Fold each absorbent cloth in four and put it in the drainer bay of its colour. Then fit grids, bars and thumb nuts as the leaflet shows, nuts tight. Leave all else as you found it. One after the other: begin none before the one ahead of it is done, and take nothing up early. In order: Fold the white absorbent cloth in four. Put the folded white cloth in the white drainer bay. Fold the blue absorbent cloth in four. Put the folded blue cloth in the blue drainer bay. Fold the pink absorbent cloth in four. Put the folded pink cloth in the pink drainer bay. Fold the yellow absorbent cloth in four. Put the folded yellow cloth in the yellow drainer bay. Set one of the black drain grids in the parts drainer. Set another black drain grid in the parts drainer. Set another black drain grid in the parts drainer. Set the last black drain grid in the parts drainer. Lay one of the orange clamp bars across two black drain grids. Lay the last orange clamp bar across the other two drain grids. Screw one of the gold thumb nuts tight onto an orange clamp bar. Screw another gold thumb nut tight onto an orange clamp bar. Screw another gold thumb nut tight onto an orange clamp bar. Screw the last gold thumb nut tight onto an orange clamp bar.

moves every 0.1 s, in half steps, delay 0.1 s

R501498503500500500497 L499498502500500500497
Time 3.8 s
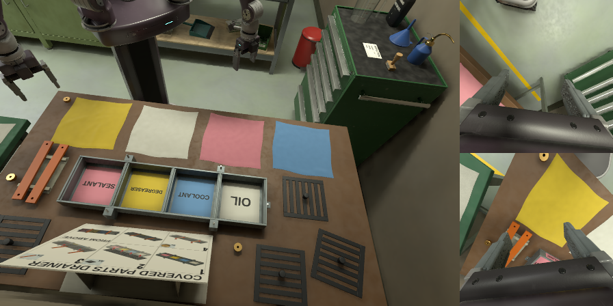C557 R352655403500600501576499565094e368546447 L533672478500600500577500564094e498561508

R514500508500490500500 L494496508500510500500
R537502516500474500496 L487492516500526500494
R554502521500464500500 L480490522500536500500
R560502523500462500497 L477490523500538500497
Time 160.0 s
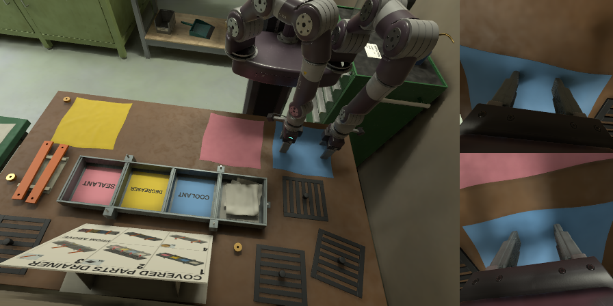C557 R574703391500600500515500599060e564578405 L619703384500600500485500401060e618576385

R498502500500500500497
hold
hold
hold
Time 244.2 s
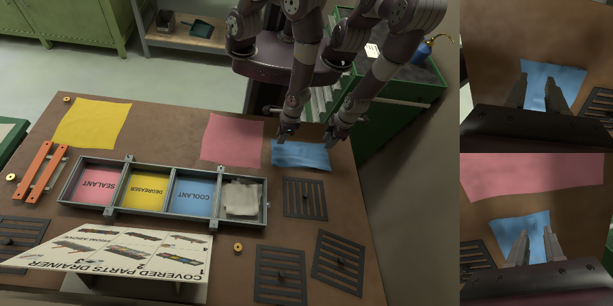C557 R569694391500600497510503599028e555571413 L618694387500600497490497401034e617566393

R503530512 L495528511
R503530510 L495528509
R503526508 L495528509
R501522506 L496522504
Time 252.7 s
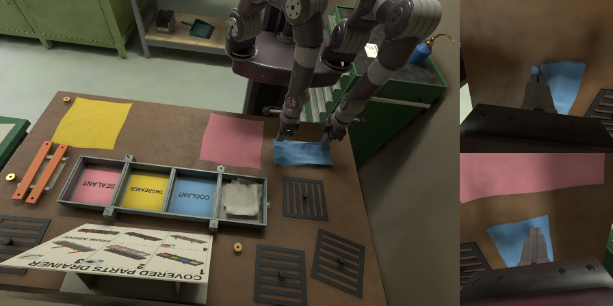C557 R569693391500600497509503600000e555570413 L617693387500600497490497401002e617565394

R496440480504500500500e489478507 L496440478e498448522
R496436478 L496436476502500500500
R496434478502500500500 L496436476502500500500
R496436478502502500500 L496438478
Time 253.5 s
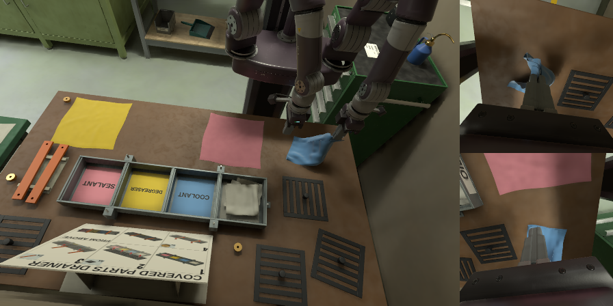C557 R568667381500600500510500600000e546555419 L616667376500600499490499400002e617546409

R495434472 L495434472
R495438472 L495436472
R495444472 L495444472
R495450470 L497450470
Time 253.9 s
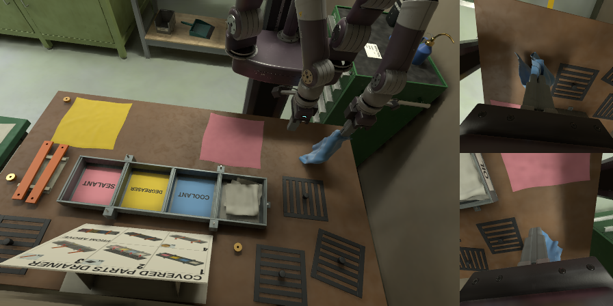C557 R567654375500600500510500599000e543550421 L615654370500600500490500400002e617542415

R495458470 L497458470
R495462472 L495462470
R495466472 L495464470
R495468472 L495466472
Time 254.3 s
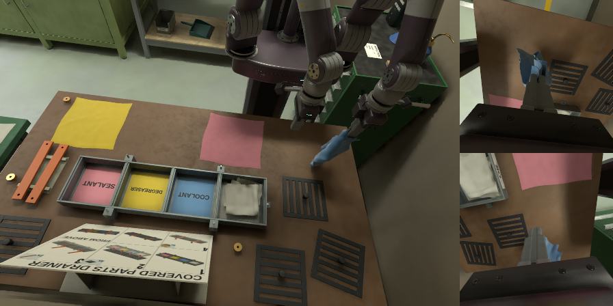C557 R567646368500600500510500599000e542549420 L615646363500600500490500400002e617540415

R495470472 L495470472
R497472472 L495474472
R495478470 L495478470
R495482472 L495482472
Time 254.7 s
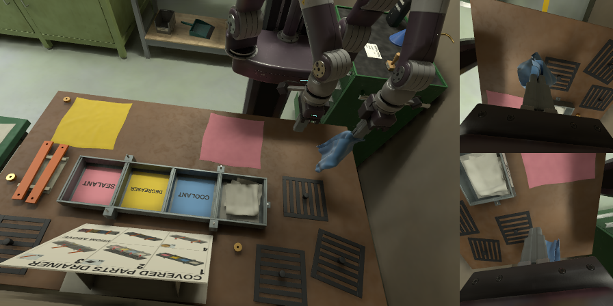C557 R566640362500600500510500599000e541549418 L614640357500600500490500400002e616541413

R496490484 L496490484
R500496496 L500496496
hold
hold
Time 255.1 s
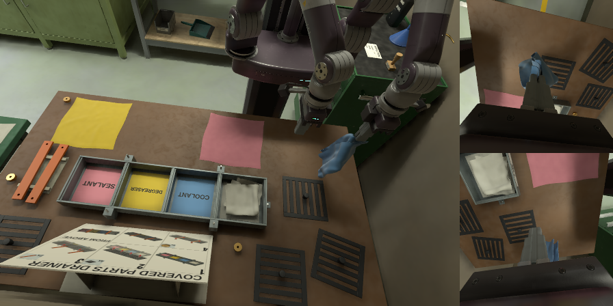C557 R566639359500600500510500600000e542549416 L614639355500600500490500400002e616541412

hold
hold
hold
hold
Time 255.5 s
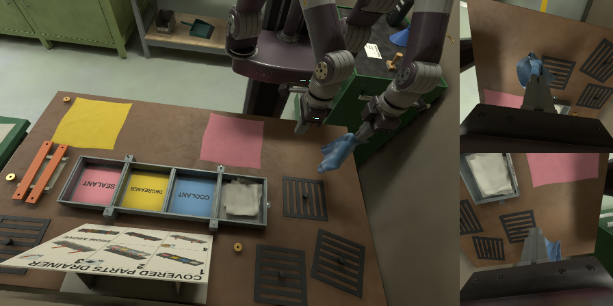C557 R566639359500600500510500600000e542549416 L614639355500600500490500400002e616541412

hold
hold
hold
L498498502
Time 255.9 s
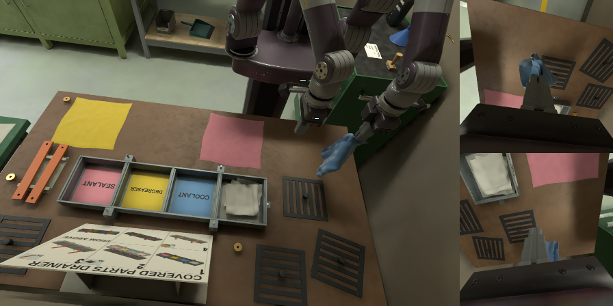C557 R566639359500600500510500600000e542549416 L614639355500600500490500400002e616541412

hold
hold
hold
hold
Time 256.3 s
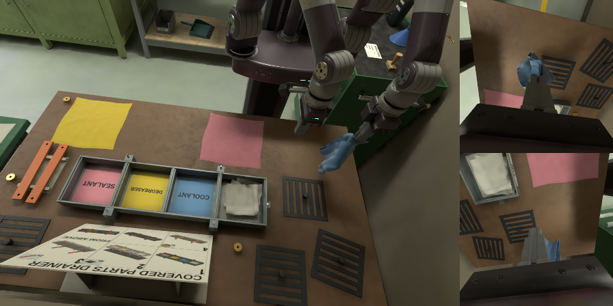C557 R566639359500600500510500600000e542549416 L614639355500600500490500400002e616541412

hold
hold
hold
hold
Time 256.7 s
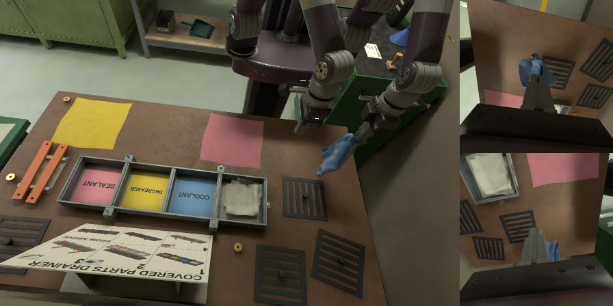C557 R566639359500600500510500600000e542549416 L614639355500600500490500400002e616541412

hold
hold
hold
hold
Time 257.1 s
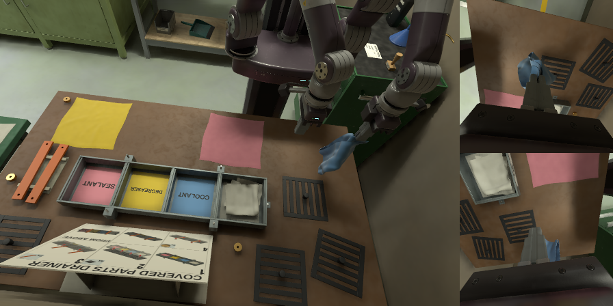C557 R566639359500600500510500600000e542549416 L614639355500600500490500400002e616541412

hold
hold
hold
hold
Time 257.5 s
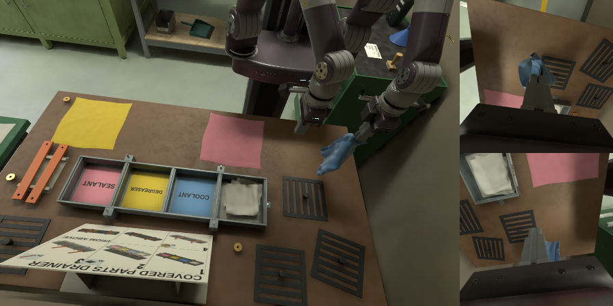C557 R566639359500600500510500600000e542549416 L614639355500600500490500400002e616541412

hold
hold
hold
hold
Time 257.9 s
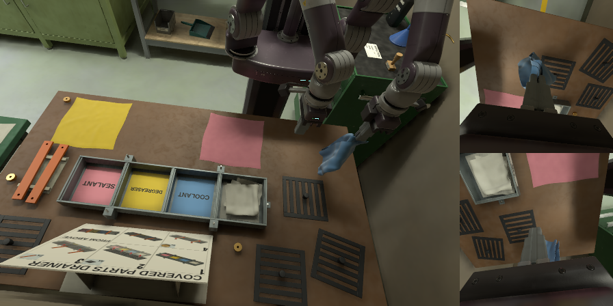C557 R566639359500600500510500600000e542549416 L614639355500600500490500400002e616541412

hold
hold
hold
hold
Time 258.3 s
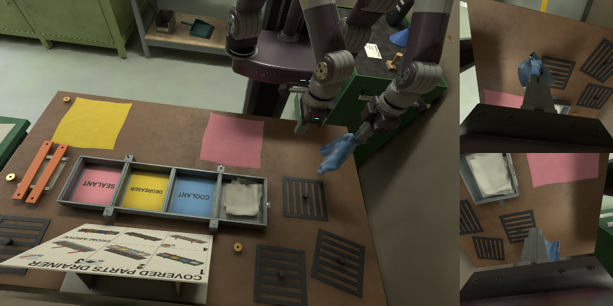C557 R566639359500600500510500600000e542549416 L614639355500600500490500400002e616541412

hold
hold
hold
hold
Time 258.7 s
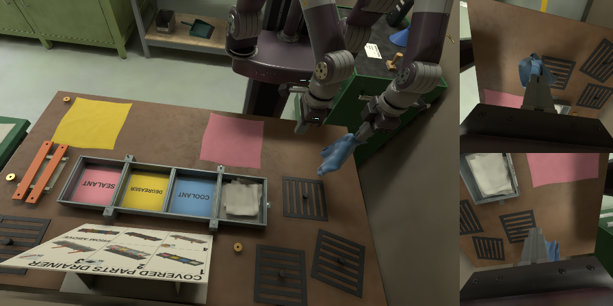C557 R566639359500600500510500600000e542549416 L614639355500600500490500400002e616541412

hold
hold
hold
hold
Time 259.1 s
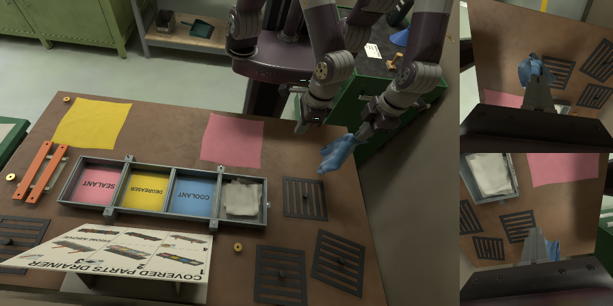C557 R566639359500600500510500600000e542549416 L614639355500600500490500400002e616541412

hold
hold
hold
hold
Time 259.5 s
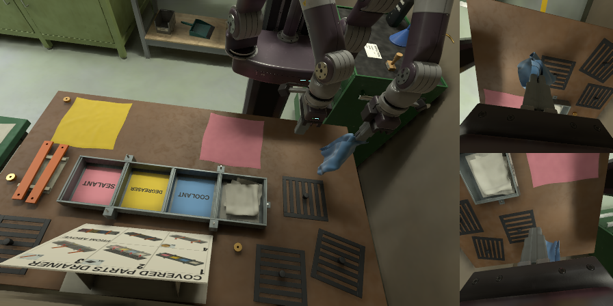C557 R566639359500600500510500600000e542549416 L614639355500600500490500400002e616541412

hold
hold
hold
hold
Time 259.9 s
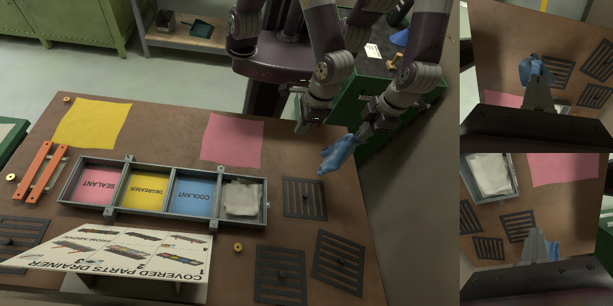C557 R566639359500600500510500600000e542549416 L614639355500600500490500400002e616541412

hold
hold
hold
hold
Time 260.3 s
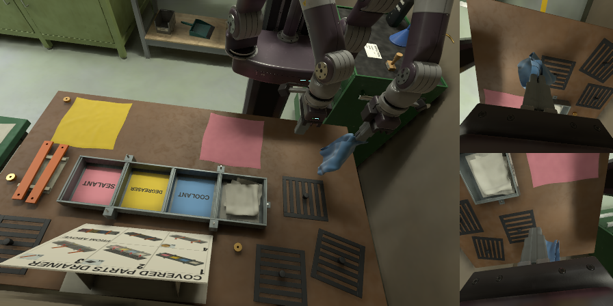C557 R566639359500600500510500600000e542549416 L614639355500600500490500400002e616541412

hold
hold
R458500518500500500514 L487486509
R417500535500500500515 L474472519
R398498545 L464466524
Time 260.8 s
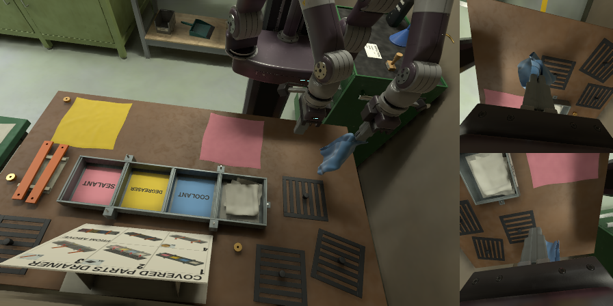C557 R561640361500600500510500600015e537547419 L613638355500600500490500400002e615540415

R398498547500500500508 L462468522
R408500542 L464478520
R415502537500500502507 L463486516
R427502534 L459492516
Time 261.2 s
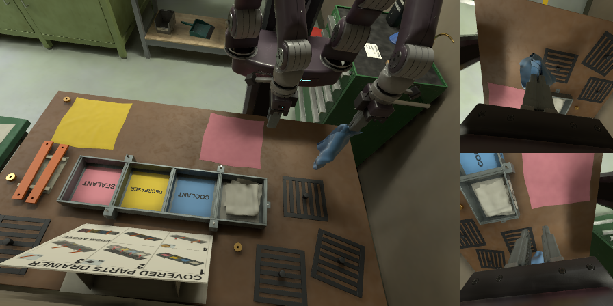C557 R541640369501600499510500599030e529543427 L605632359501600499490499400002e613538419

R435502531500500502508 L455496517
R447502530 L448498519
R458502526 L444498520
R470502525 L440498520
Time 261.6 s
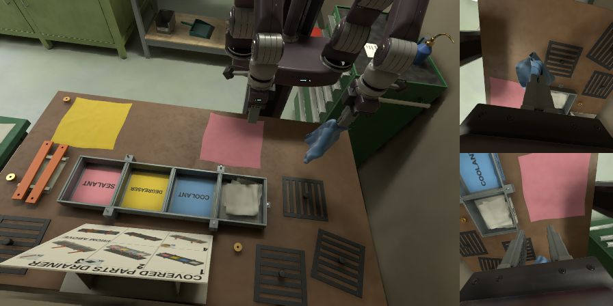C557 R529640375501600499510501599038e525541432 L594632362501600500490500400002e610538421

R478504520 L442498518
R484504518 L443498516
R486504518500500502505e496492502 L445498516e490504499
R486504518 L451500515e482506500
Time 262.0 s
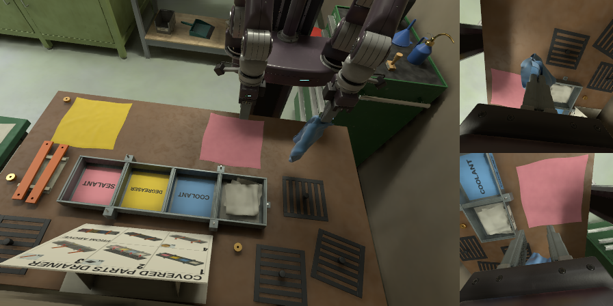C557 R524641379501600499510501599041e524540434 L582632366501600500490500400002e605538421

R488506517 L459498512e484504500
R489506515 L471498511e488502499
R491506515 L483498510e492500501
R493508513 L495502507e496500500
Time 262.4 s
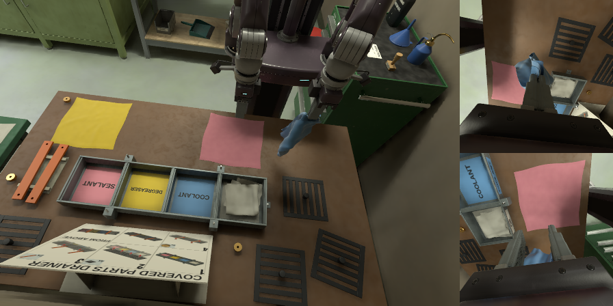C557 R521643382500600499510501599043e523539435 L574632368501600500490500400002e603539421

R495510513 L505506506e502502498
R497508512 L513510505e502502500
R499508512 L519516508e504500502
R501510510 L527522513e510500499
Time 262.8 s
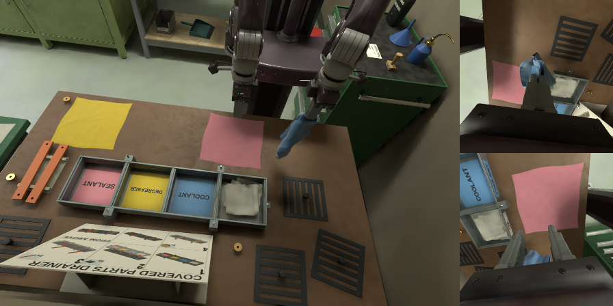C557 R520645384500600499510501599043e523540435 L575633368500600500490500400002e603539421

R503510510 L534528515e510498501
R505512510 L538532516
R507514509 L540534516
R509514511 L540536516
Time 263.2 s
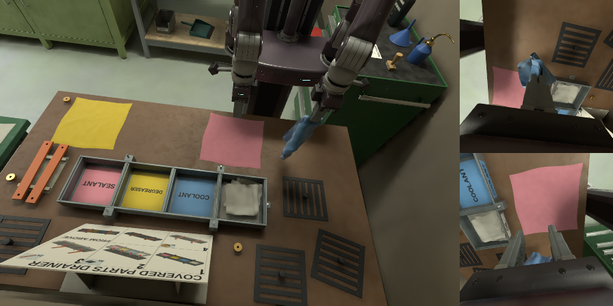C557 R520648385500600499510501599043e523540434 L582640371500600500490500400002e606539421

R509514509 L540538516
R511516509 L540542516
R513518509 L542546518
R513520507500500498500 L544548518
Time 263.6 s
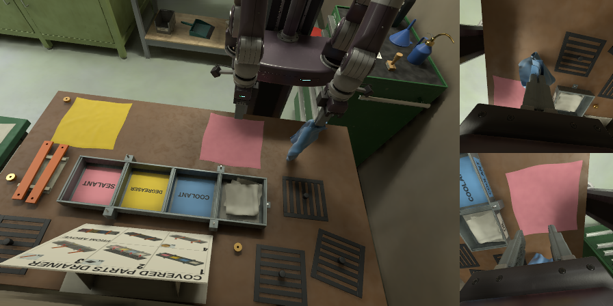C557 R522651387500600499510501599043e524541433 L590649374500600500490500400002e607540419

R513520507 L544550518
R515520507 L542552518
R517520506 L542554518
R517520506 L544558518
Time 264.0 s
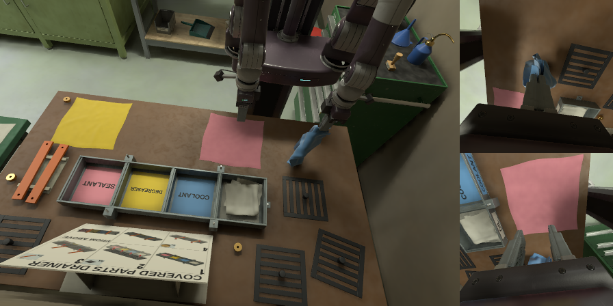C557 R525656388501600500510500599043e524543430 L599660378500600500490500400002e609544414

R517520506 L544558516
R519522506 L542558516
R519522506 L540556516
R519520506 L540556518
